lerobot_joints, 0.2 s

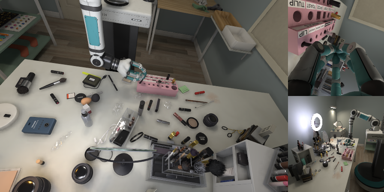R joints 5 56 121 85 74 -140, 433 211 138, 1 96 -27, 61 21 76, 5, tips 0 -11 145, 10 -3 144, 6 8 144, -6 8 144, -13 -2 145. Torso joints 720. Base. Camera 973 160 661, -60 9 -80, -4 99 14
{"j1.pos": 4.9, "j2.pos": 56.4, "j3.pos": 121.4, "j4.pos": 85.2, "j5.pos": 74.5, "j6.pos": -140.2, "grip.pos": 3, "thumb_x.pos": 0.0, "thumb_y.pos": -11.5, "thumb_z.pos": 145.0, "index_x.pos": 9.6, "index_y.pos": -3.5, "index_z.pos": 144.1, "middle_x.pos": 6.3, "middle_y.pos": 8.4, "middle_z.pos": 144.1, "ring_x.pos": -5.7, "ring_y.pos": 7.8, "ring_z.pos": 144.1, "little_x.pos": -12.7, "little_y.pos": -2.1, "little_z.pos": 145.3, "t1.pos": 719.9, "forward.pos": 0.0, "left.pos": 0.0, "turn_left.pos": 0.0}

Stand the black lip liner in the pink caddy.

{"j1.pos": 5.1, "j2.pos": 56.5, "j3.pos": 121.3, "j4.pos": 85.0, "j5.pos": 74.5, "j6.pos": -140.2, "grip.pos": 0, "thumb_x.pos": 0.0, "thumb_y.pos": -6.9, "thumb_z.pos": 142.8, "index_x.pos": 3.9, "index_y.pos": -1.5, "index_z.pos": 141.0, "middle_x.pos": 2.5, "middle_y.pos": 3.7, "middle_z.pos": 141.1, "ring_x.pos": -2.4, "ring_y.pos": 3.4, "ring_z.pos": 141.1, "little_x.pos": -3.9, "little_y.pos": -1.3, "little_z.pos": 140.3, "t1.pos": 719.8, "forward.pos": 0.0, "left.pos": 0.0, "turn_left.pos": 0.0}
